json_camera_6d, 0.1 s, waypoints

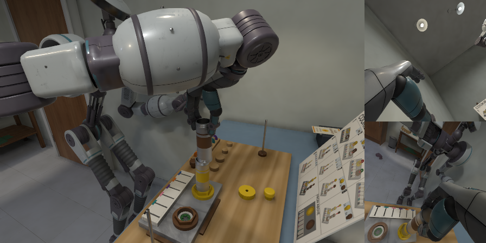R 60 12 572, 5 91 41, -58 -30 76, 35, tips 21 29 153, 34 85 154, 9 85 154. L 160 -168 1095, 87 17 -47, 8 88 48, 119, tips 21 14 152, 30 -130 154, 6 -130 154. Base. Camera 543, -5 -91 -40
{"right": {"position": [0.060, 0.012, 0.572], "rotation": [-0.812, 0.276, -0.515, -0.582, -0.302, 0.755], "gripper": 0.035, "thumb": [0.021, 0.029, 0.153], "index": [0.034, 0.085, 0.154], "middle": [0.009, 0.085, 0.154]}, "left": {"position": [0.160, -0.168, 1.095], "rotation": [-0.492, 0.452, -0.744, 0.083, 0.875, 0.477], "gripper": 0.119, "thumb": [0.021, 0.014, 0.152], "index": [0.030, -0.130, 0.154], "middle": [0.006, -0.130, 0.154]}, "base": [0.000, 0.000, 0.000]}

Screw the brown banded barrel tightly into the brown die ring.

{"right": {"position": [0.017, 0.061, 0.535], "rotation": [-0.675, 0.321, -0.664, -0.736, -0.236, 0.634], "gripper": 0.020, "thumb": [0.023, 0.047, 0.149], "index": [0.033, 0.078, 0.152], "middle": [0.009, 0.078, 0.152]}, "left": {"position": [0.161, -0.169, 1.095], "rotation": [-0.493, 0.447, -0.747, 0.075, 0.877, 0.475], "gripper": 0.119, "thumb": [0.021, 0.013, 0.152], "index": [0.030, -0.130, 0.154], "middle": [0.006, -0.130, 0.154]}, "base": [0.000, 0.000, 0.000]}
